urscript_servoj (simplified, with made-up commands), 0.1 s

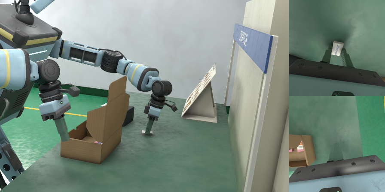R joints 142 77 -120 135 -106 72 -120, 420 -331 151, 34 1 -94, 1 -100 0, 0. L joints 107 20 -98 51 97 -86 37, 605 203 21, -21 -1 -98, 11 -99 -1, 30. Torso joints 418. Base. Camera 798 -1293 552, -14 96 -24, 98 17 9
right: servoj([2.4866, 1.3462, -2.0993, 2.3630, -1.8504, 1.2605, -2.0967])
right: rq_move(255)
left: servoj([1.8594, 0.3506, -1.7040, 0.8986, 1.6919, -1.5047, 0.6489])
left: rq_move(187)
set_torso([0.418])
set_base([0.000, 0.000, 0.0000])

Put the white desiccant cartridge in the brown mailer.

right: rq_move(249)
left: servoj([1.9185, 0.3717, -1.7226, 0.9440, 1.7305, -1.5335, 0.6702])
left: rq_move(193)
set_base([0.000, 0.000, -0.0001])
